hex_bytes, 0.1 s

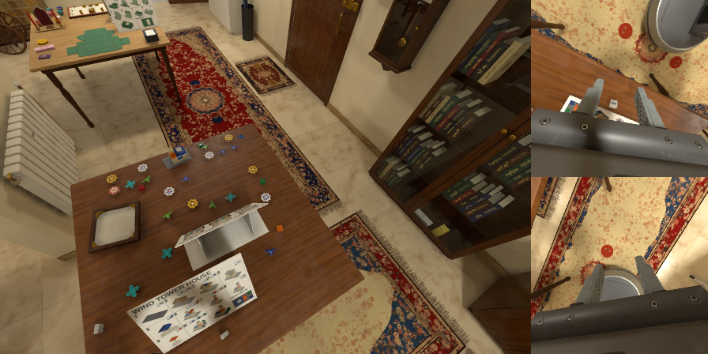R 245 956 -380, 12 94 32, 94 0 -35, 48. L 34 903 -169, 0 100 0, -72 0 -69, 48. Base. Camera 1156, 4 83 55, 100 -5 0

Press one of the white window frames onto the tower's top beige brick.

8008008008008008008F68008008008008008008F6805800802
